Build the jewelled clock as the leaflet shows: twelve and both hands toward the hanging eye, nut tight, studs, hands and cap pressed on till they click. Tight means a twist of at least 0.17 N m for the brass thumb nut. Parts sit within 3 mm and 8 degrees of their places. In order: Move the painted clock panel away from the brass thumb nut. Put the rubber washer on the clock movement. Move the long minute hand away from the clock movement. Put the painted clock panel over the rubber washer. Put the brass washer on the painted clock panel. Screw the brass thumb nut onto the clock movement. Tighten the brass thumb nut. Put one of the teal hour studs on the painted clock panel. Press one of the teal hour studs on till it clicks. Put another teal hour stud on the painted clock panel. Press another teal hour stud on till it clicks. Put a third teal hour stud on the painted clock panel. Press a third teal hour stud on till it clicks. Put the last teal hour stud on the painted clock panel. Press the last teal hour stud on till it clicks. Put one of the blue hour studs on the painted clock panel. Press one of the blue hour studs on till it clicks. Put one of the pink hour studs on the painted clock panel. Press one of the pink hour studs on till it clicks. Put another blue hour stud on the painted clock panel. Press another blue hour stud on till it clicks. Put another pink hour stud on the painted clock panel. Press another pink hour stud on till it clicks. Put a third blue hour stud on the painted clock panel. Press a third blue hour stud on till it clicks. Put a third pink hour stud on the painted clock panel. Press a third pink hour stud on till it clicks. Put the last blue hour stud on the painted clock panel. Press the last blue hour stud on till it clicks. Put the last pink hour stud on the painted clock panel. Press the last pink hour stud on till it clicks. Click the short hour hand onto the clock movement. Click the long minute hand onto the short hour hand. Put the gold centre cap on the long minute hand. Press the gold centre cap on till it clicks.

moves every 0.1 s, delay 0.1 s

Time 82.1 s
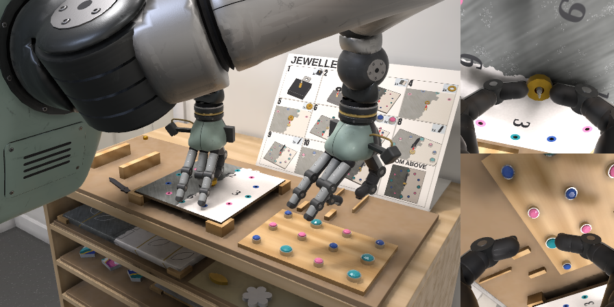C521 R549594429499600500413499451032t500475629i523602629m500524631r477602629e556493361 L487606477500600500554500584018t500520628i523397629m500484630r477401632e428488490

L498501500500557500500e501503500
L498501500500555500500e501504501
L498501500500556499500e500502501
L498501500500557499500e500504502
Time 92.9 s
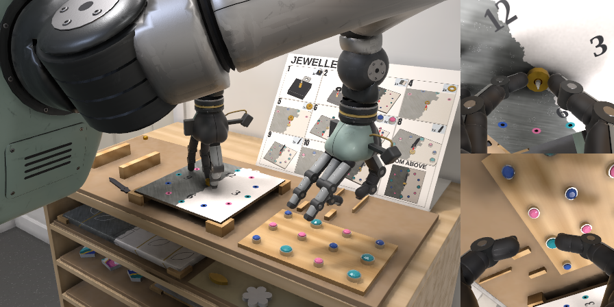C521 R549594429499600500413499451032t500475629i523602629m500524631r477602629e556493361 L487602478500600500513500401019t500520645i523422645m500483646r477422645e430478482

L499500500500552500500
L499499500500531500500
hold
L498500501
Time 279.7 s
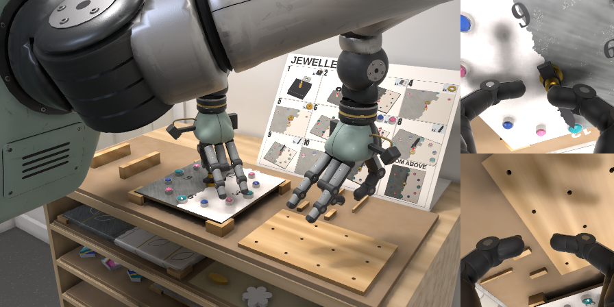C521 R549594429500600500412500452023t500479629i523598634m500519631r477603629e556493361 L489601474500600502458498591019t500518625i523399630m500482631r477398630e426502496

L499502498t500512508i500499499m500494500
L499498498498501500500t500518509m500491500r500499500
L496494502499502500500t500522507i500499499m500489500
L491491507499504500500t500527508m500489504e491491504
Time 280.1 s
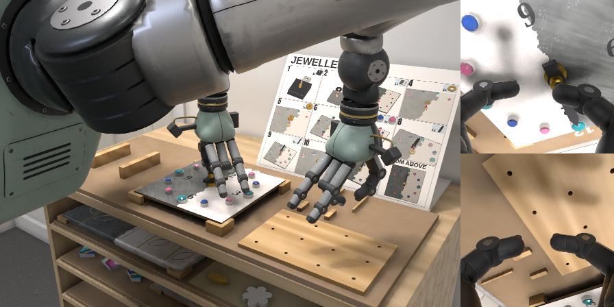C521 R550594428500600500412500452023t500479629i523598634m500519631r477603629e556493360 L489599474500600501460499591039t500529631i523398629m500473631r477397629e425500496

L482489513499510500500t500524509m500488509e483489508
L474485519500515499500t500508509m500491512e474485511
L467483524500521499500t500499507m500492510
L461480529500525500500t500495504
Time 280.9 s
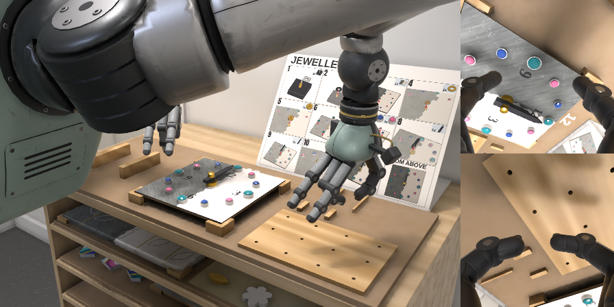C521 R549594429500600500412500452023t500479629i523598634m500519631r477603629e556493360 L460584496501600500523500597070t500545644i523398629m500457645r477398629e391486505

L460480531500526501500e459487499
L466483526500522500500
L473486520501517500500
L480490514501513501500
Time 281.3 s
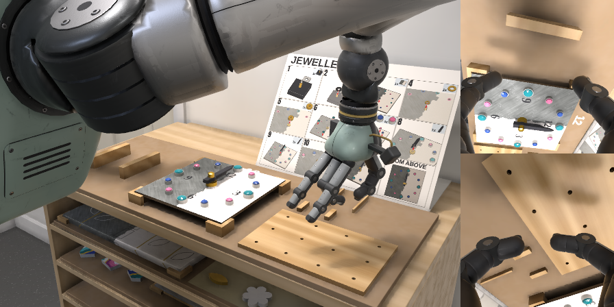C521 R549594429500600500412500452023t500479629i523598634m500519631r477603629e556493360 L446577507501600500551500586070t500545644i523398629m500457645r477398629e377482504

L490494508500507501500
L498498502
hold
hold
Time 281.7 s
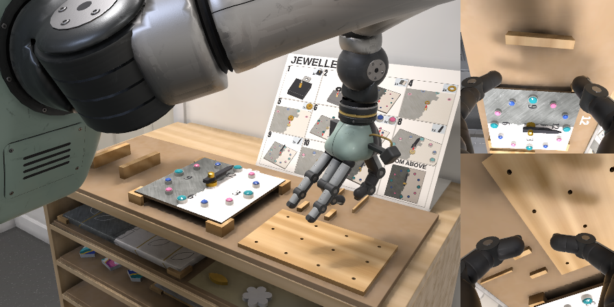C521 R549594429500600500412500452023t500479629i523598634m500519631r477603629e556493360 L443575510500600500559500581070t500545644i523398629m500457645r477398629e372482504

hold
hold
hold
hold
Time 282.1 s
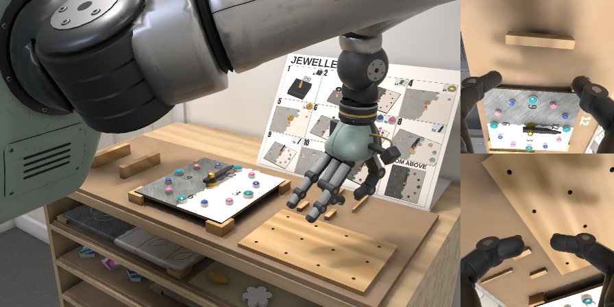C521 R549594429500600500412500452023t500479629i523598634m500519631r477603629e556493360 L443575510500600500559500581070t500545644i523398629m500457645r477398629e373481504

hold
hold
hold
hold
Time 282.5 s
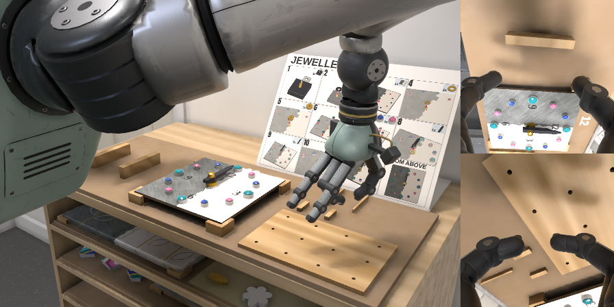C521 R549594429500600500412500452023t500479629i523598634m500519631r477603629e556493360 L443576510500600500559500581070t500545644i523398629m500457645r477398629e373481504

done
